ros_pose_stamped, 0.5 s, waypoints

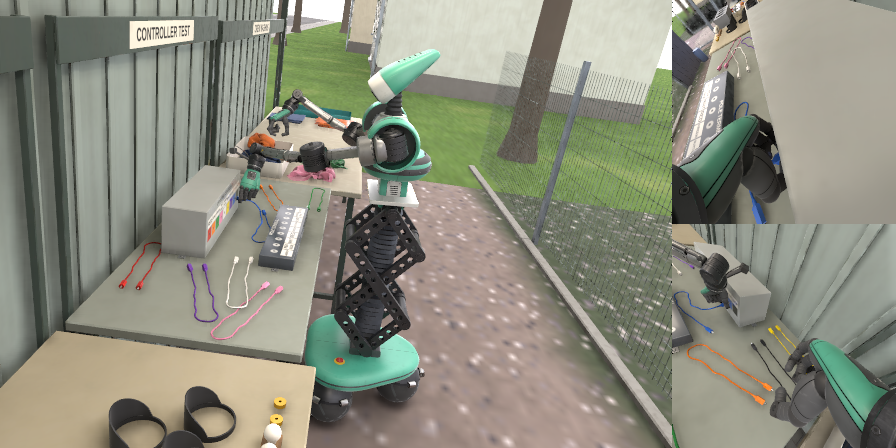R 487 -409 1071, -14 26 -96, 87 49 0, 14, tips 18 26 107, 17 67 107, 6 43 74, -10 40 66, -22 40 59. L 575 17 885, 21 -10 -97, 7 -99 12, 2, tips 18 -35 105, 18 -58 108, 6 -46 62, -10 -44 56, -22 -42 51. Base. Camera 243 2081 1646, -3 -93 -36, -99 -2 13
right_pose: {position: {x: 0.4868, y: -0.4089, z: 1.0713}, orientation: {x: -0.498, y: -0.854, z: -0.075, w: 0.129}}
right_gripper: {position: 0.0142}
right_thumb: {thumb_x: 0.0176, thumb_y: 0.0262, thumb_z: 0.1067}
right_index: {index_x: 0.0175, index_y: 0.0675, index_z: 0.1075}
right_middle: {middle_x: 0.0063, middle_y: 0.0434, middle_z: 0.0745}
right_ring: {ring_x: -0.0100, ring_y: 0.0400, ring_z: 0.0662}
right_little: {little_x: -0.0216, little_y: 0.0396, little_z: 0.0594}
left_pose: {position: {x: 0.5753, y: 0.0168, z: 0.8847}, orientation: {x: 0.992, y: 0.041, z: 0.104, w: 0.055}}
left_gripper: {position: 0.0021}
left_thumb: {thumb_x: 0.0177, thumb_y: -0.0346, thumb_z: 0.1053}
left_index: {index_x: 0.0184, index_y: -0.0577, index_z: 0.1077}
left_middle: {middle_x: 0.0062, middle_y: -0.0456, middle_z: 0.0622}
left_ring: {ring_x: -0.0103, ring_y: -0.0436, ring_z: 0.0555}
left_little: {little_x: -0.0221, little_y: -0.0420, little_z: 0.0507}
base: {forward: 0.0000, left: 0.0000, turn_left: 0.000}

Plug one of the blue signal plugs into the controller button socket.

right_pose: {position: {x: 0.4891, y: -0.4082, z: 1.0704}, orientation: {x: -0.498, y: -0.854, z: -0.074, w: 0.130}}
right_gripper: {position: 0.0144}
right_thumb: {thumb_x: 0.0176, thumb_y: 0.0261, thumb_z: 0.1067}
right_index: {index_x: 0.0171, index_y: 0.0667, index_z: 0.1078}
right_middle: {middle_x: 0.0060, middle_y: 0.0436, middle_z: 0.0750}
right_ring: {ring_x: -0.0100, ring_y: 0.0401, ring_z: 0.0665}
right_little: {little_x: -0.0214, little_y: 0.0396, little_z: 0.0595}
left_pose: {position: {x: 0.5734, y: 0.0200, z: 0.8867}, orientation: {x: 0.992, y: 0.043, z: 0.103, w: 0.055}}
left_gripper: {position: 0.0000}
left_thumb: {thumb_x: 0.0251, thumb_y: -0.0591, thumb_z: 0.0897}
left_index: {index_x: 0.0244, index_y: -0.0356, index_z: 0.0917}
left_middle: {middle_x: 0.0062, middle_y: -0.0456, middle_z: 0.0623}
left_ring: {ring_x: -0.0110, ring_y: -0.0436, ring_z: 0.0550}
left_little: {little_x: -0.0222, little_y: -0.0418, little_z: 0.0509}
base: {forward: 0.0005, left: 0.0001, turn_left: 0.000}
